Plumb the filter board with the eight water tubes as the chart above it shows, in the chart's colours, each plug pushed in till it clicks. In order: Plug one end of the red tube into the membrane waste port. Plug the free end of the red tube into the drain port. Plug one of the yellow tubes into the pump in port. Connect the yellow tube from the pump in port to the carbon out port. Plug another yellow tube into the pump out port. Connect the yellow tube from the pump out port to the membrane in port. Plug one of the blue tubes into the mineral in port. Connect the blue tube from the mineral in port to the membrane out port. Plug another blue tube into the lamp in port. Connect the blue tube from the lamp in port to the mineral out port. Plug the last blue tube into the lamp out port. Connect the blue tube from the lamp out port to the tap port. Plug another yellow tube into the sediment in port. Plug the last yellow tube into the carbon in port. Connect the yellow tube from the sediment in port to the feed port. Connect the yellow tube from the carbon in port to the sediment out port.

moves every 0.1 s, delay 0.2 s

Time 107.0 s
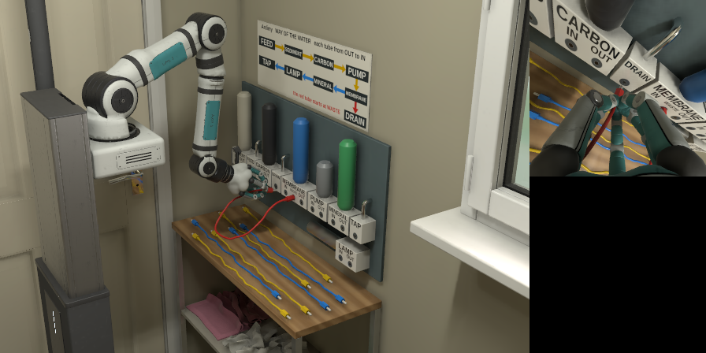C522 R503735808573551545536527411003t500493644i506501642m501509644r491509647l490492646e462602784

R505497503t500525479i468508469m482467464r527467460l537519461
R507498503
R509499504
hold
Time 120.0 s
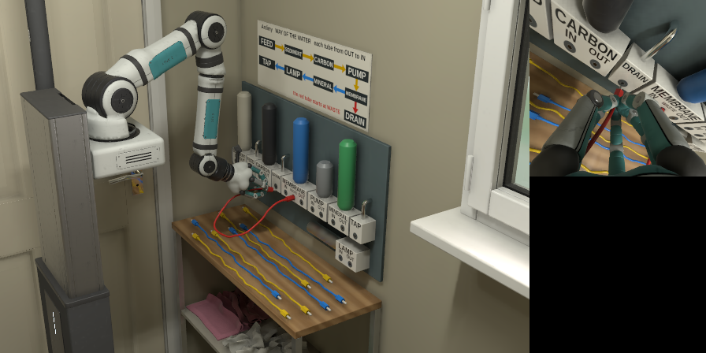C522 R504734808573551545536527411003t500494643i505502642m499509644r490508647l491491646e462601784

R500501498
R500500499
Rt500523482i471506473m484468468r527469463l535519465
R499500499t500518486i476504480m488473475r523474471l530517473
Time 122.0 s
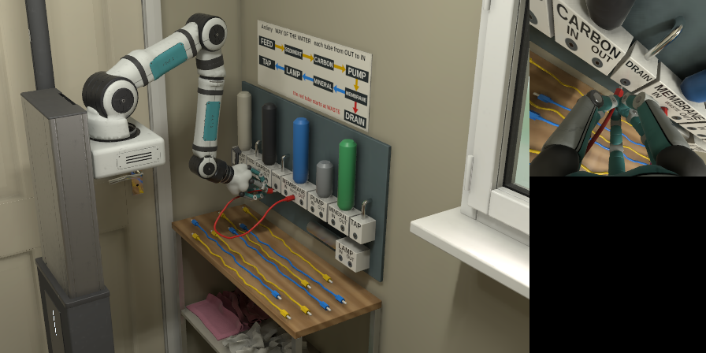C522 R503736809574551545536527411003t500494643i505502642m499509644r489509647l491491646e462603785

Rt500520485i475505478m487471473r525472469l532518471
R503499500t500522482i472506474m485469469r527470464l535519466
Rt500525479i469506469m483467464r528467459l537520461
R501499499
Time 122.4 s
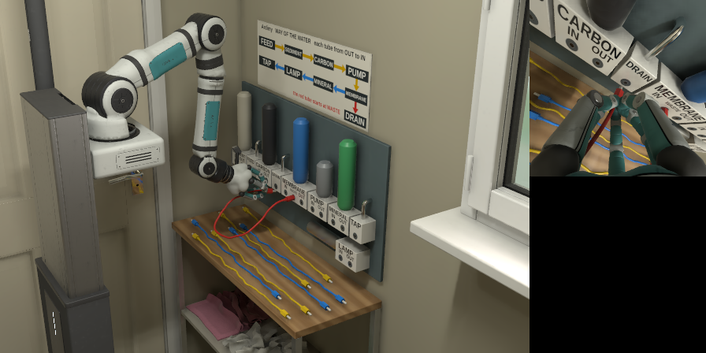C522 R503736809573551545536527411003t500494644i505502642m499509644r489509647l491491646e462603785

R501500500
R500500500
R499498500
R500498499t500522482i471505473m485468468r527469463l535520465
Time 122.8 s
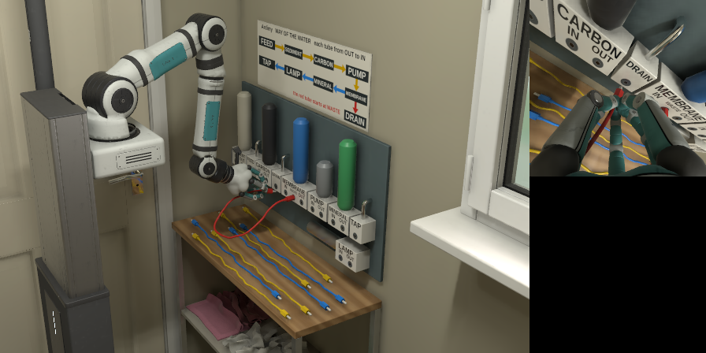C522 R503736809573551545536527411003t500495643i505502641m499509644r489508647l491491646e462603785

R501499499t500517487i477504481m488473476r524474472l529517474
R502500500t500516488i478503483m489474478r523475474l528517476
R502499500
R502499499l529517475
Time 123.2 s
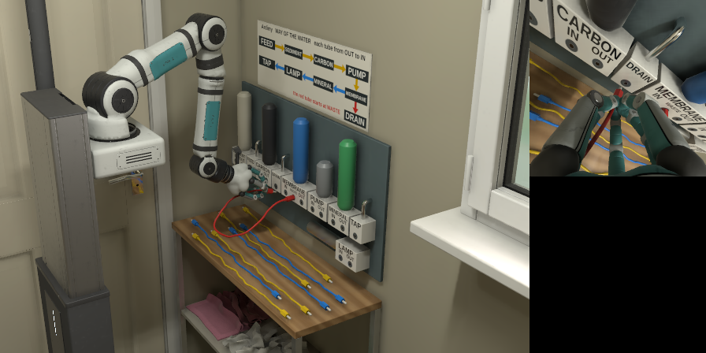C522 R504736809574551545536527411003t500494643i505502641m499509644r489508647l490491646e462603785

R502499500
R502499500
R503499501500500500500
R504499501
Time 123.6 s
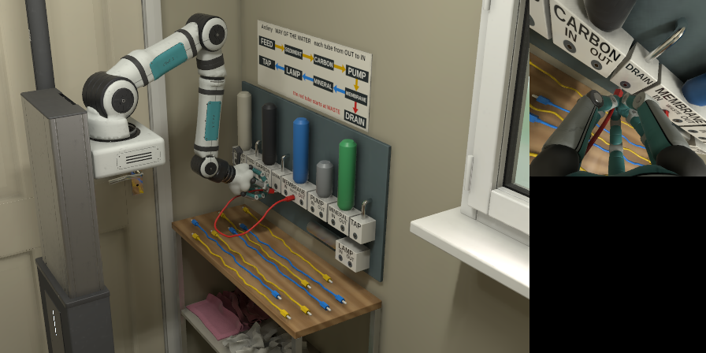C522 R505736810574551545536527411003t500494643i505502641m499509644r489508647l491490646e462603785

R504498501
R503498500
R503499500500500501500t500518486i476504480m488473475r524474471l529518473
R503499501
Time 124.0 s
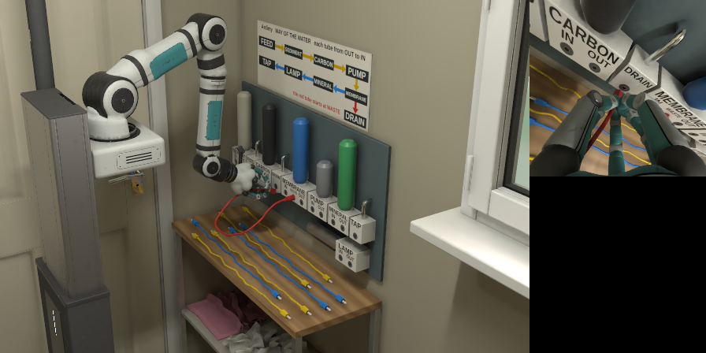C522 R506736811573551545536527411003t500494643i505502641m499509644r489508647l491490646e463602784

R503499501499500501500t500521484i473505476m486470471r526471467l532520469
R504499501t500523481i470506472m485468467r528469462l535521464
Rt500524479i469506469m484466464r529468459l536522461
R504499501500500500500t500524480i469506470
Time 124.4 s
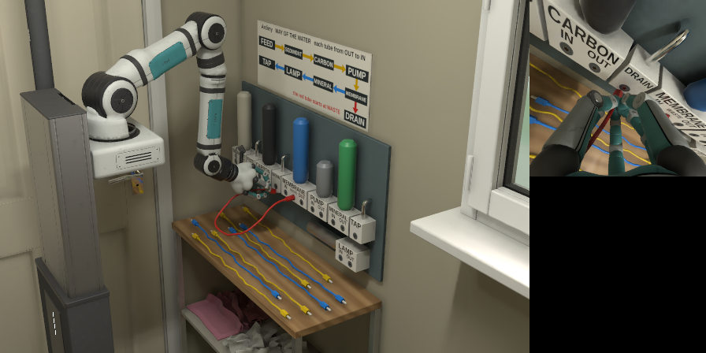C522 R506736811572553544535526410003t500495643i505503641m499509644r489508647l491490646e463601784

R503499501500500501500
R503499501500499501500
R503499501500499501500
R503499500500500501500
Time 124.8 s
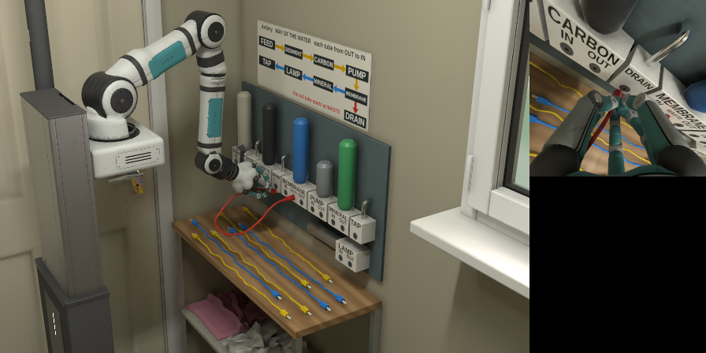C522 R506736811571554544536526410003t500495643i504504641m498510644r488507647l492490645e462601783

R500500499500500500500
R500500499
hold
hold
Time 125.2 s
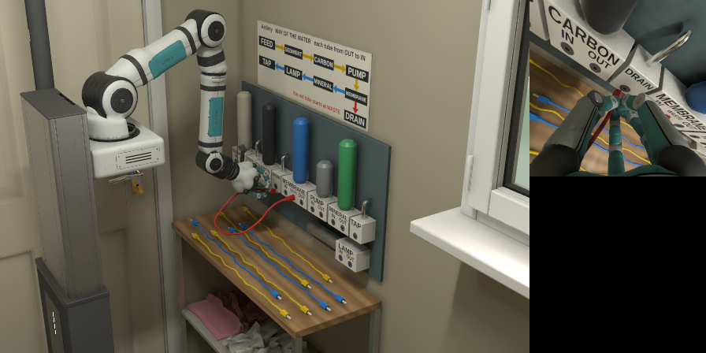C522 R506736811571555544536526410003t500495643i504504641m497510644r488507647l492490645e463600783

hold
R502499500
R504499501
R505499502
R507499503
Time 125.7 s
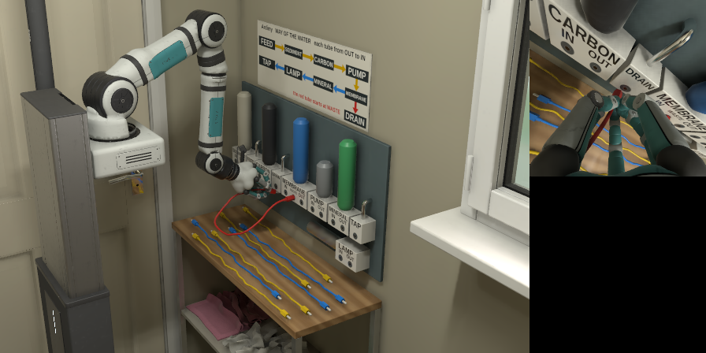C522 R507736811570555544536526410003t500495643i504504641m497510644r488507647l492490645e463600783

R507499503
R508499504
R508499504
hold
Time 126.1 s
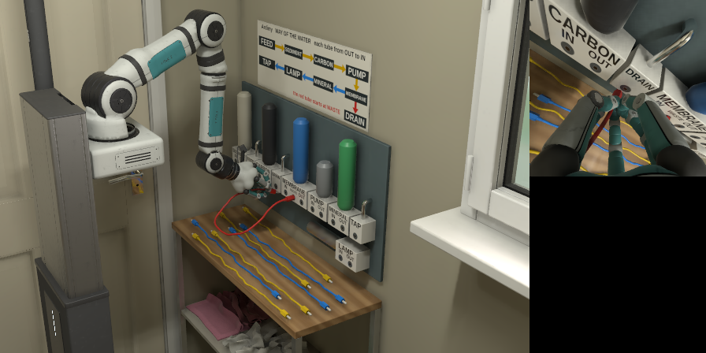C522 R507736811570556544536526410004t500495643i504504641m497510644r488507647l492490645e463600783

hold
R509499504
hold
R510499504
R510499505
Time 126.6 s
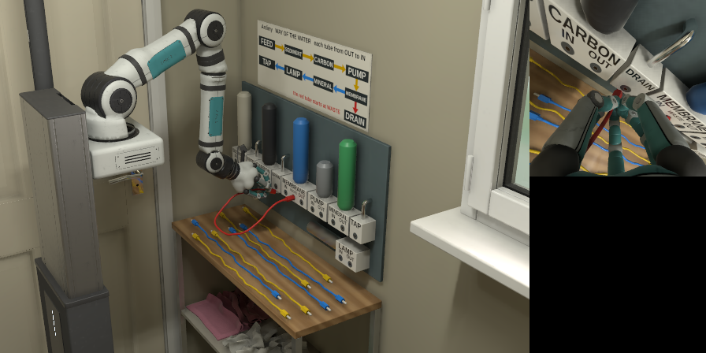C522 R507736811570556544536526410004t500495643i504504641m497510643r487507647l492490645e463600783

R511499505
hold
R512499505i471504471
hold
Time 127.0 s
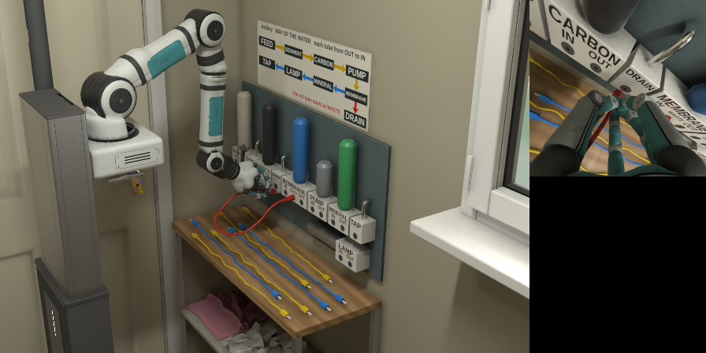C522 R507736811570556544536526410004t500495643i504504640m497510643r487507647l492490645e463599783

hold
R513499507
R515499508m486466465
R517499508
R518499509
